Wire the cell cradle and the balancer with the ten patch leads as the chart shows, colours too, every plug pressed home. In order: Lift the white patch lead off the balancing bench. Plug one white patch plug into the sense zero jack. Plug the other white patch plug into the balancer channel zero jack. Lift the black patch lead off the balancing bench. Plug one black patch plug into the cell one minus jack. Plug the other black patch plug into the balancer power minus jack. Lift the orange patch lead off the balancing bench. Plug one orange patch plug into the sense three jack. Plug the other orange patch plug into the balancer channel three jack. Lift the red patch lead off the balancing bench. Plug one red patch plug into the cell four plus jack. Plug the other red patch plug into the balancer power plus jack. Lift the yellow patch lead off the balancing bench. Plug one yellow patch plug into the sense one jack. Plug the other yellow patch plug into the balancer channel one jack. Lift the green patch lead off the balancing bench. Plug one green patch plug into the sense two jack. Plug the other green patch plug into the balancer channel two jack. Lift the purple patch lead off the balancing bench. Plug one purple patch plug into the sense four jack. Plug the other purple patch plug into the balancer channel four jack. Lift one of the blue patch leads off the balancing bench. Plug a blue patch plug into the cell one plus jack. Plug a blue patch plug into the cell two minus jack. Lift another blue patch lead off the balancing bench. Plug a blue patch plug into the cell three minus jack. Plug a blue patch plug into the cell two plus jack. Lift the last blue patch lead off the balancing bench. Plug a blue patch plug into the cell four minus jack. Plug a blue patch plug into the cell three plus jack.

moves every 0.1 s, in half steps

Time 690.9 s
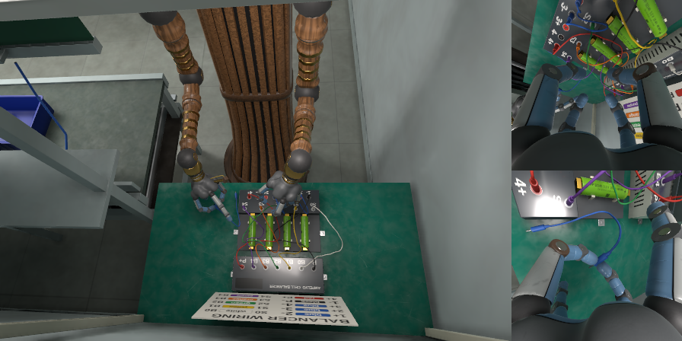C566 R417833347527583451426485434005t500488661i616500677m501513661r384500677e396775486 L483806342464591479593532480060t500540679i540500679m500460679r460500679e523777454

R490472454470478499500 L491504484492534506500
R490472454470480501500 L491504482492534506500
R490472454468480502500 L489502483492534506500
R492474452468480502500 L491504486494534506500
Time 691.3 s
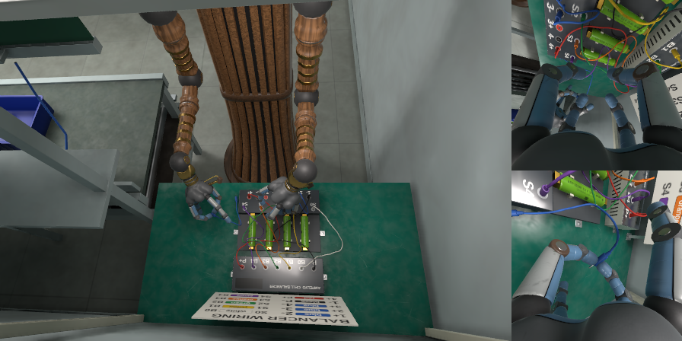C566 R415827336535570438438468428005t500488661i616500677m501513661r384500677e395775484 L481807338455588485582534455060t500540679i540500679m500460679r460500679e522777448

R492472452466482504500 L493502488496528504500
R490472452466482504500 L494502490496520504500
R490472454466482504500
R490472456466484506500
